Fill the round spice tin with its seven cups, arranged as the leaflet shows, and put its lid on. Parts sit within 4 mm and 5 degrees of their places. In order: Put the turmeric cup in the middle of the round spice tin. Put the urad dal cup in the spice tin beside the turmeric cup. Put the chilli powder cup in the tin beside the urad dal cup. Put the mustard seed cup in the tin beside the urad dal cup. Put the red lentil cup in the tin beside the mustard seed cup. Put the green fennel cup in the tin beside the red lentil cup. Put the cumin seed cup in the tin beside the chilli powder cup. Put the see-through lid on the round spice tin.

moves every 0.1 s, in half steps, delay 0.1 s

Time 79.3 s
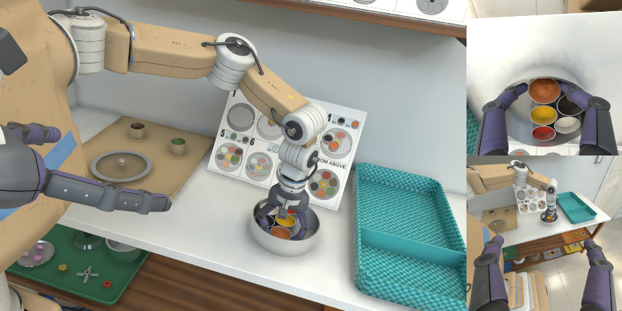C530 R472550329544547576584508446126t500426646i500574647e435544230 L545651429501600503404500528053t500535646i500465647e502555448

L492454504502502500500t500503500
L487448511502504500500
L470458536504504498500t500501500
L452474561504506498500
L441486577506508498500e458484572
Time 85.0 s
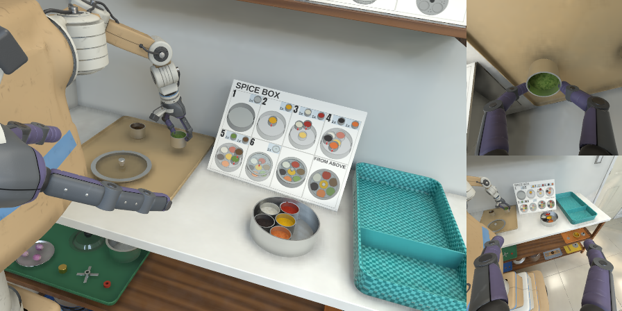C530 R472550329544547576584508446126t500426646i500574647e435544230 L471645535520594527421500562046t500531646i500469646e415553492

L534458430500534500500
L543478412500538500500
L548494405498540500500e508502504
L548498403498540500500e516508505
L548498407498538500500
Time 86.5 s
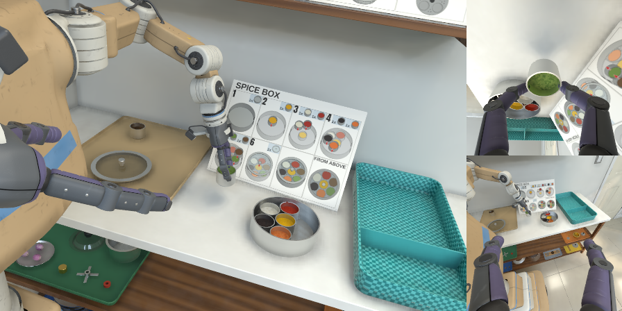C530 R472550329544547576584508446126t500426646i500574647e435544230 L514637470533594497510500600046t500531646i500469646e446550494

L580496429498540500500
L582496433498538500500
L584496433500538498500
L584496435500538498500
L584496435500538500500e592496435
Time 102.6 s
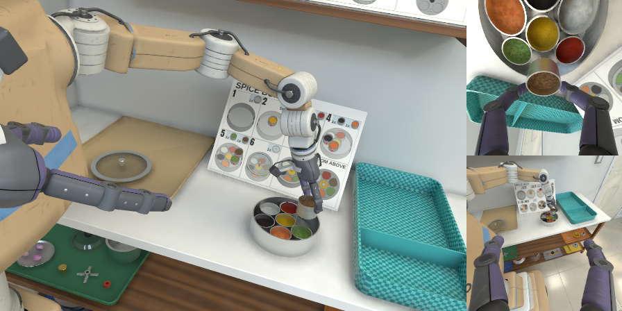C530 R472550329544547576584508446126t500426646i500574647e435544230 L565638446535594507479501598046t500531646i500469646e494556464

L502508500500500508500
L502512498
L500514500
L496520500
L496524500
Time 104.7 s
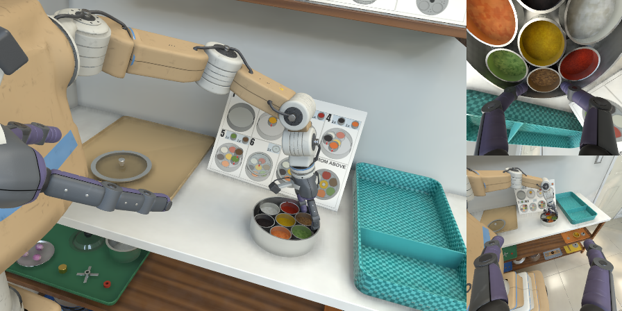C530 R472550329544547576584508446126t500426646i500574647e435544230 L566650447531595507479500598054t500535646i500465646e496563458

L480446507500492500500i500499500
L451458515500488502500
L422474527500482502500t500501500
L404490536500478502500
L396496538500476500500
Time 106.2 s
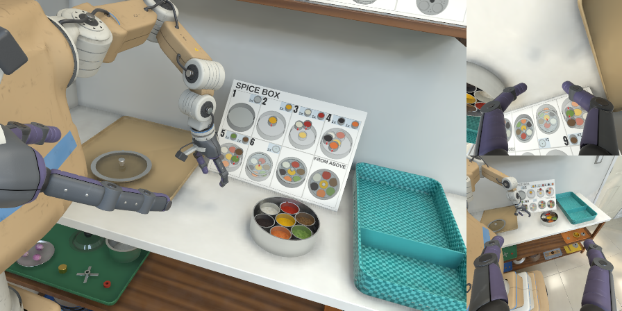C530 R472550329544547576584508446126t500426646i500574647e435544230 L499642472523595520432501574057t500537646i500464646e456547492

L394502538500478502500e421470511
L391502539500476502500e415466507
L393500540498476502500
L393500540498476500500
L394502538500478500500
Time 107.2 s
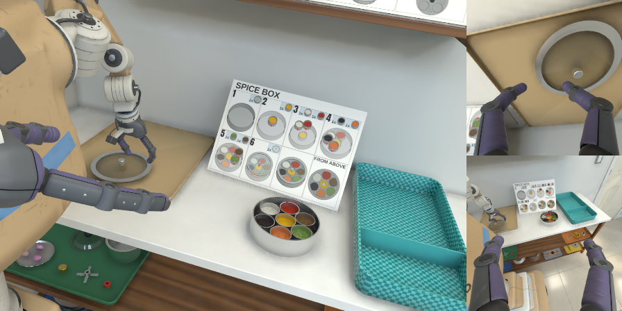C530 R472549329544547576584508446126t500426646i500574647e435544231 L442644493512595527408500538057t500537646i500464646e407528487

L443500523500488502500e500474492
L455498517500490500500e504480494
L467498510500494500500e506486498
L476498507500494500500e504490498
L486498503e504496500
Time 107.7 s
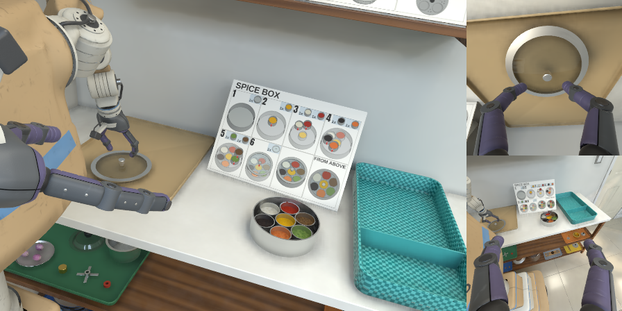C530 R472550329544547576584508446126t500426646i500574647e435544230 L431645497509596528405499531057t500537646i500464646e407524485

Le502498500
hold
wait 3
L500498498
hold
hold
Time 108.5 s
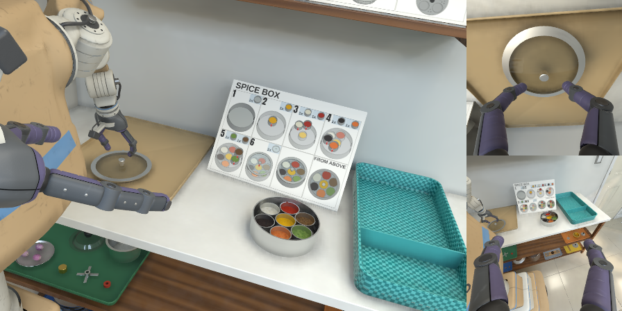C530 R472550329544547576584508446126t500426646i500574647e435544231 L431645497508596528405500530057t500537646i500464646e408523485

hold
L498514504t500488500i500511500
L500530508t500497500i500505500
L501536510t500497500
L502534508t500495500i500505500
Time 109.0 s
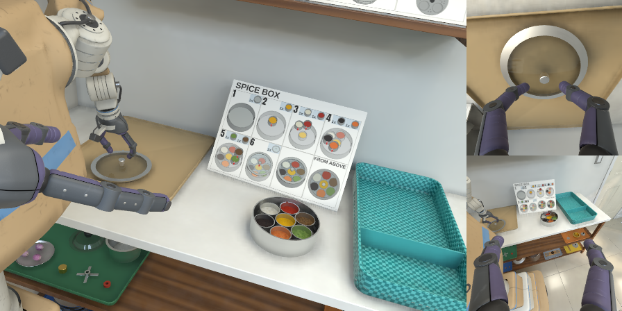C530 R472550329544547576584508446126t500426646i500574647e435544231 L431649498508596528405500530045t500531646i500470647e408529487

L502530508t500495500e490536505
L500524506t500495500e476532499
L498512502i500504499e482520497
Lt500494499i500508498
Lt500498500i500503500
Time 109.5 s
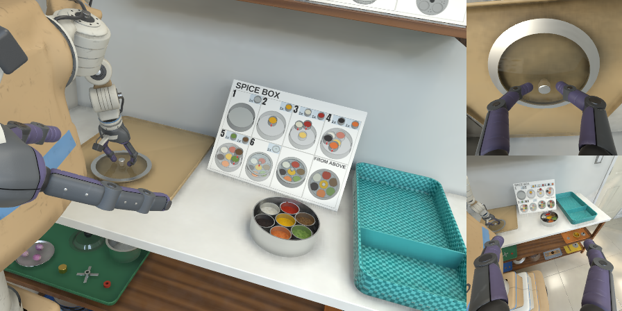C530 R472550329544547576584508446126t500426646i500574647e435544230 L431656500509596528405500530036t500527646i500474646e406535488

Lt500500501i500499501
Lt500496500i500502501
Lt500495500i500504500
Lt500495500i500505500
Lt500495500i500505500
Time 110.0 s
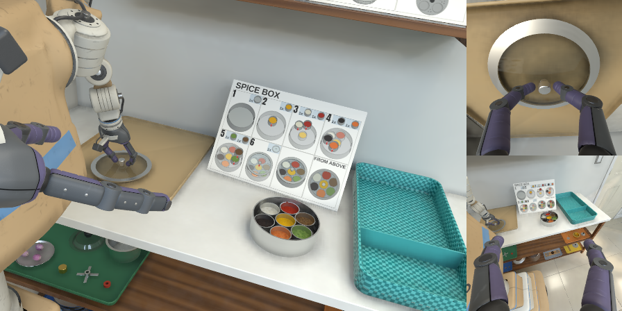C530 R472550329544547576584508446126t500426646i500574647e435544230 L431656500508596528405500530026t500521646i500479646e406535488

Lt500495500i500504500
Lt500499500i500501500
Lt500495498i500508497
Lt500489495i500517493
Lt500484493i500524489
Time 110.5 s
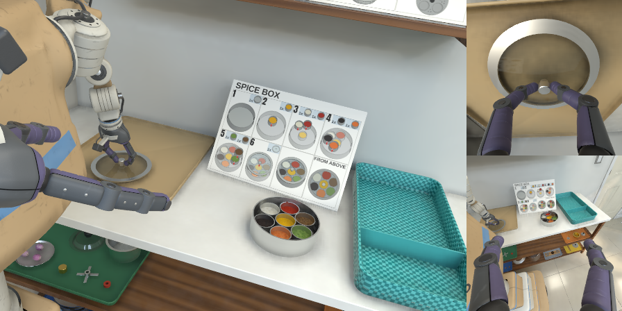C530 R472550329544547576584508446126t500426646i500574647e435544231 L431656500508596528405500530016t500517646i500484646e406535488

Lt500484493
L498494498t500484493i500523489
L498480498
L498462500i500522490
L498446498500502498500
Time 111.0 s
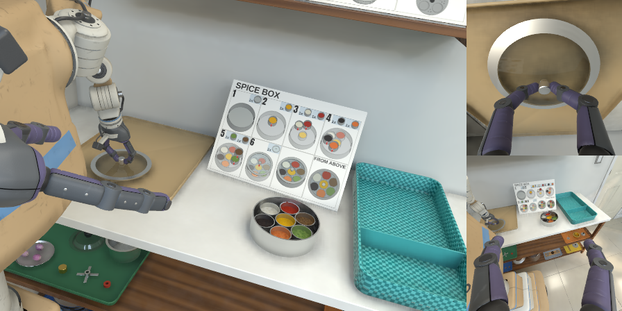C530 R472550329544547576584508446126t500426646i500574647e435544230 L431652500508596528405499530014t500516645i500485646e406532487

L504438496500504498500e525434489
L529438484500508500500e566432500
L558450469500514500500e576450505
L581470459500516500500e570480510
L593486452500518500500
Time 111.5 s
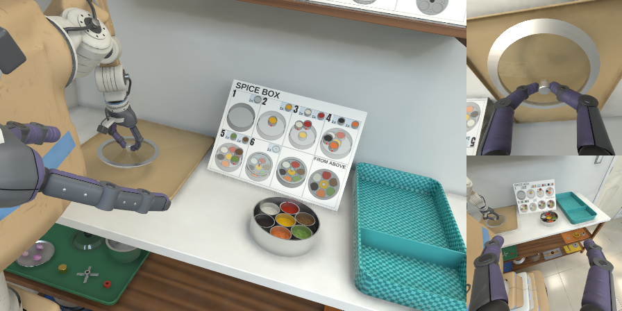C530 R472550329544547576584508446126t500426646i500574647e435544231 L443639495511596527408500538014t500516645i500485646e419518487

L597494450500518498500
L599496450500518498500
L601498450500518500500
L601496448500518500500
L599496448500518498500
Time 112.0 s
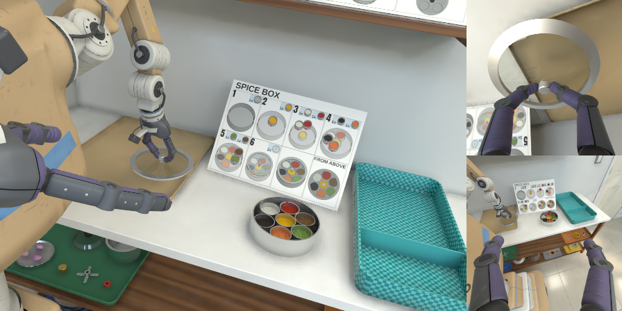C530 R472550329544547576584508446126t500426646i500574647e435544231 L467639483514596525414499552014t500516645i500485646e437522490

L601496448500518498500e566566508
L601496450502518498500
L601494452502518498500
L599496450502518500500
L601496450502518500500
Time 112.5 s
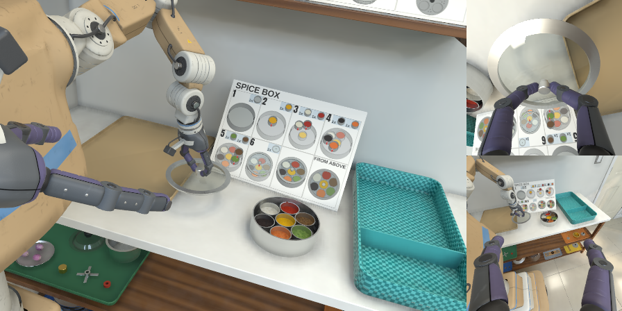C530 R472550329544547576584508446126t500426646i500574647e435544230 L494639470519596522424500565014t500516645i500485646e455539492

L599496450500518498500
L601496448500520498500
L597496450502520498500e571556454
L599496450502518498500e575534446
L601494450502518498500e574518444
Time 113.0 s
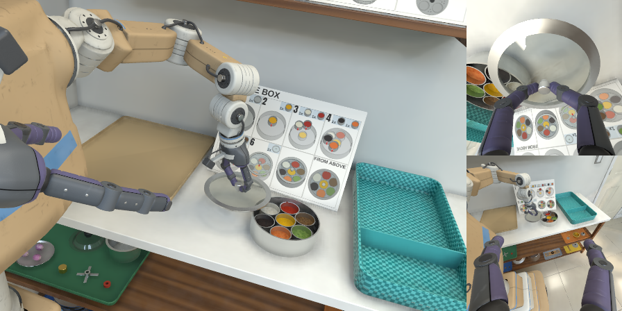C530 R472550329544547576584508446126t500426646i500574647e435544230 L524639456522596518437500578014t500516645i500485646e476559481

L595496452500518500500e568504444
L583498457500516498500e557498447
L570498464502514496500e547492453
L554498473502510498500e539492458
L537498482500508498500e526496470
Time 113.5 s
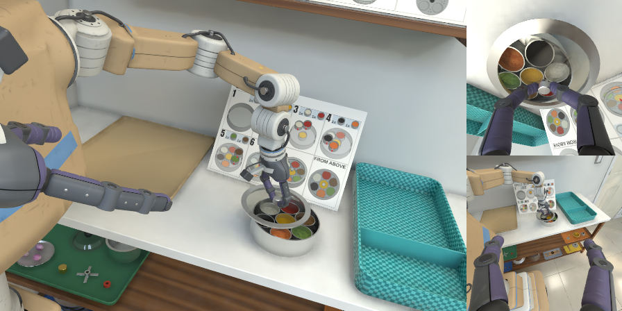C530 R472550329544547576584508446126t500426646i500574647e435544230 L544639446524596515448500585014t500516645i500485646e488559470

L527500486500506498500e520500475
L519500489500504498500
L508498494
hold
hold
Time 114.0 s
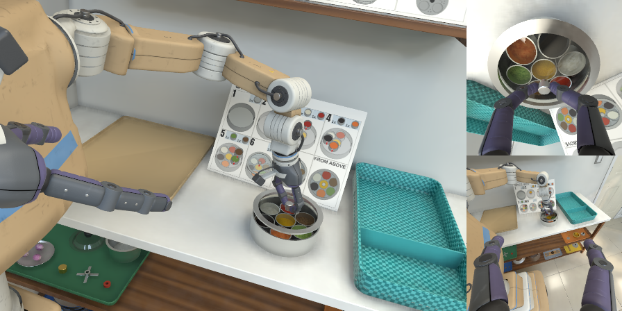C530 R472550329544547576584508446126t500426646i500574647e435544230 L550640443525596514451500587014t500516645i500485646e493558465

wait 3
L496496498
hold
hold
L496504498
L496512498
L496514498
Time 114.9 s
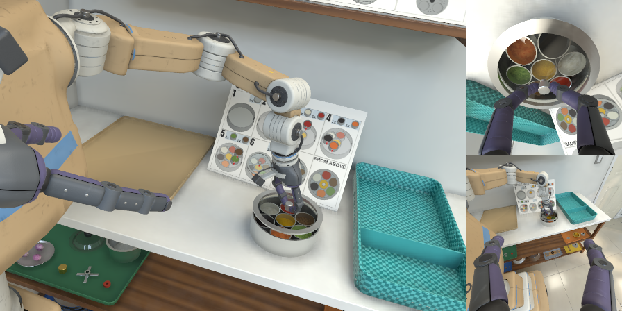C530 R472550329544547576584508446126t500426646i500574647e435544230 L550641443526596514451500587014t500516645i500485646e493559465

L496510498
L496508500
L498508500
L498506500
L496504498
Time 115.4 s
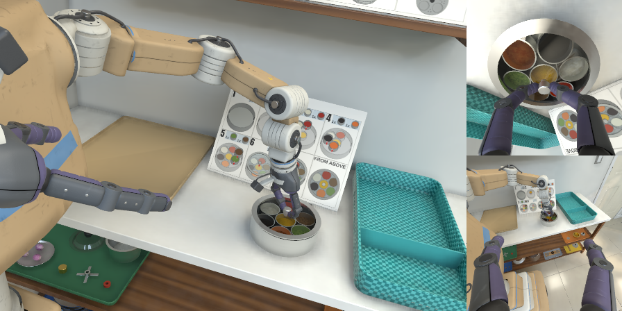C530 R472550329544547576584508446126t500426646i500574647e435544230 L550645443525596514451500587014t500516645i500485646e493560464

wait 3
Lt500492497i500512496
Lt500500501i500501500
L498496498t500502500i500498500
L498494500t500504500i500496500
L496482500t500510499i500489500
L494468498t500512500i500488500
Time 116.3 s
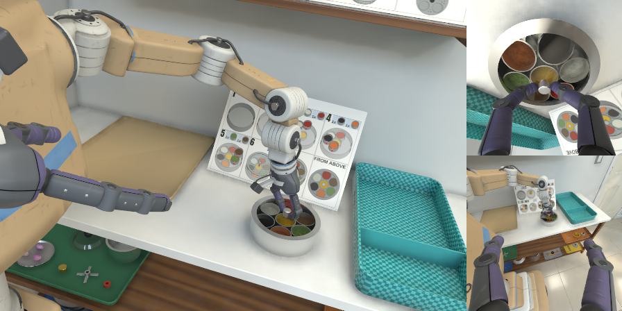C530 R472550329544547576584508446126t500426646i500574647e435544230 L550644443526596514451500587024t500521646i500481646e493560465

L490458495t500508500i500491500
L486454493e504470502
L479448487e506460500
L471444484e502458504
L467446484e500464504
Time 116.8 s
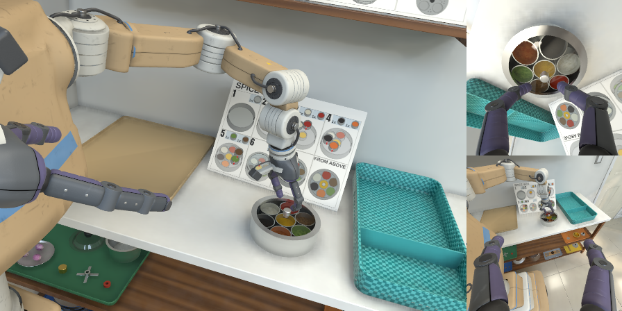C530 R472550329544547576584508446126t500426646i500574647e435544230 L547634441526596514451500587041t500529646i500472646e492555466

L471454486e502468500
L473458486e504470498
Re500504498 L475464486e502468496
L483478491e504476492
Le504492494
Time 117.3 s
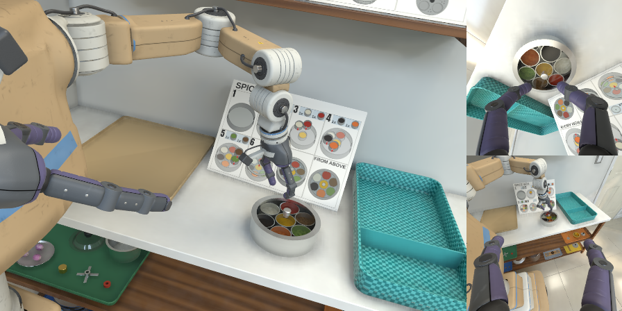C530 R472550329544547576584508446126t500426646i500574647e435544230 L540624438526596514451500587041t500529646i500472646e492544468

hold
L498498500
hold
hold
hold
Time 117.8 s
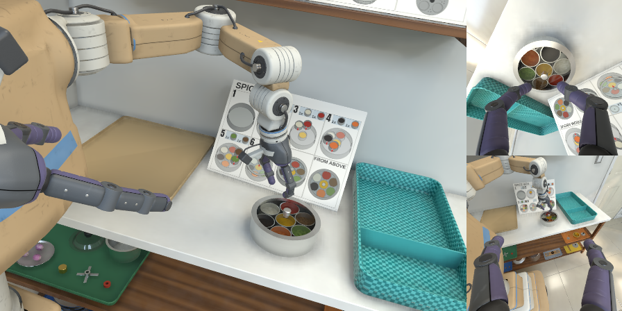C530 R472550329544547576584508446126t500426646i500574647e435544230 L540624438525596514451500587041t500529646i500472646e492545468

hold
hold
hold
hold
hold
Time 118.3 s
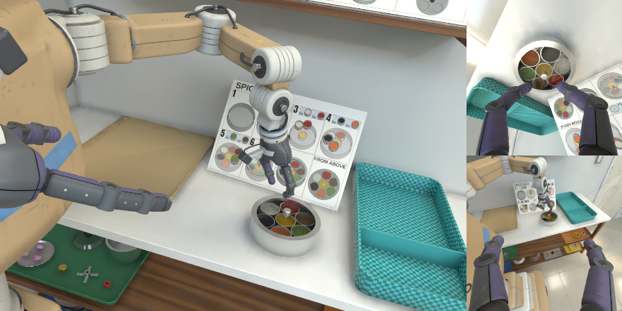C530 R472550329544547576584508446126t500426646i500574647e435544230 L540624438525596514451500587041t500529646i500472646e492545467

done
